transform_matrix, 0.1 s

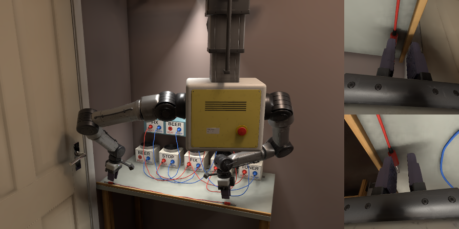R 171 -50 45, -4 -11 -99, 96 -30 0, 21. L 327 569 54, 6 20 -98, -95 30 0, 21. Base. Camera -1231 137 838, 96 6 -26, 6 -100 -1
right matrix: 0.294 0.955 -0.036 0.171 0.948 -0.296 -0.113 -0.050 -0.118 -0.001 -0.993 0.045; gripper: 0.021
left matrix: -0.295 -0.953 0.063 0.327 -0.932 0.302 0.202 0.569 -0.212 0.001 -0.977 0.054; gripper: 0.021
base: 0.000 0.000 0.000

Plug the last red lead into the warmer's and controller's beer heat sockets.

right matrix: 0.293 0.955 -0.036 0.158 0.949 -0.296 -0.111 -0.046 -0.117 -0.001 -0.993 0.028
left matrix: -0.294 -0.954 0.064 0.343 -0.931 0.301 0.204 0.574 -0.214 0.000 -0.977 0.034
